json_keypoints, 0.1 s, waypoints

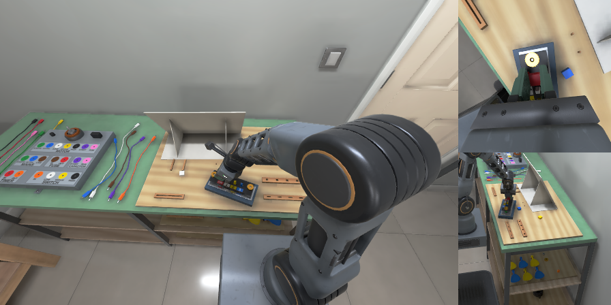R 375 214 98, 15 42 -90, 94 -34 0, 20. Base. Head 2 50. Camera 17 169 660, 64 2 -77, 4 -100 0
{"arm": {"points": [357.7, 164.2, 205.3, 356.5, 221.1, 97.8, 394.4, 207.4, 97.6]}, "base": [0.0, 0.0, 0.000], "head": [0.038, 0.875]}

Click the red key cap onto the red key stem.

{"arm": {"points": [358.2, 165.0, 205.4, 353.0, 222.8, 97.7, 397.5, 206.7, 97.3]}, "base": [0.6, 0.0, 0.000], "head": [0.035, 0.868]}
